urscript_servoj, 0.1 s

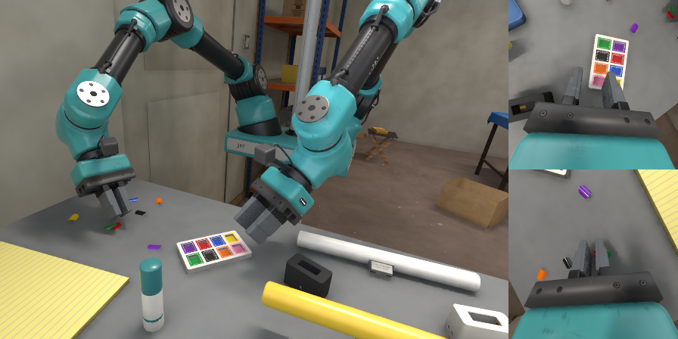R joints -1 61 68 27 43 83, 775 -127 35, 18 62 -77, 97 -23 4, 11. L joints -1 51 89 66 11 73, 738 134 64, 57 -45 -68, -62 -78 -1, 34. Camera 1133 286 332, -87 -34 -36, -39 92 8
servoj([-0.0212, 1.0616, 1.1931, 0.4738, 0.7502, 1.4509]) # right
rq_move(225) # right
servoj([-0.0115, 0.8817, 1.5523, 1.1597, 0.1994, 1.2726]) # left
rq_move(163) # left

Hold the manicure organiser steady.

servoj([-0.0208, 1.0644, 1.2182, 0.4991, 0.6965, 1.4323]) # right
